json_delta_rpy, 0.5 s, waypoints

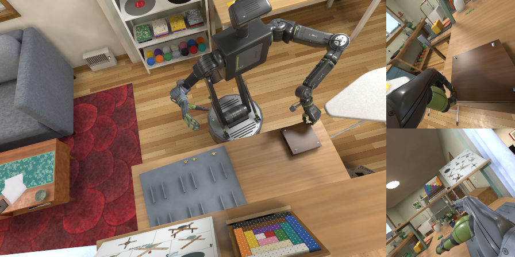R 316 -399 1210, 79 61 -8, 60 -73 32, 96, tips 15 -12 123, 21 106 124, 4 106 125, -13 107 122, -28 104 102. L 512 167 911, 0 0 -100, -96 -27 0, 3, tips 17 -34 123, 16 -60 125, 6 -44 73, -10 -40 65, -21 -39 59. Base. Camera 813 -540 2226, -42 7 -91, 44 89 -14

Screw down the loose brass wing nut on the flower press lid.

{"right": {"position": {"x": 0.2, "y": 0.2, "z": 0.0}, "rotation": {"roll": -0.1, "pitch": 0.0, "yaw": 0.0}}, "left": {"position": {"x": 0.0, "y": -0.8, "z": 0.7}, "rotation": {"roll": -0.1, "pitch": -0.3, "yaw": -46.8}, "grip": 0.00, "thumb": {"thumb_x": -0.9, "thumb_y": -12.0, "thumb_z": -4.0}, "index": {"index_x": 2.0, "index_y": 14.7, "index_z": -5.0}, "middle": {"middle_x": 0.1, "middle_y": -0.2, "middle_z": -5.4}, "ring": {"ring_x": 0.1, "ring_y": 0.1, "ring_z": -6.0}, "little": {"little_x": 1.0, "little_y": -0.7, "little_z": -5.2}}, "base": {"forward": -0.1, "left": -0.1, "turn_left": 0.0}}
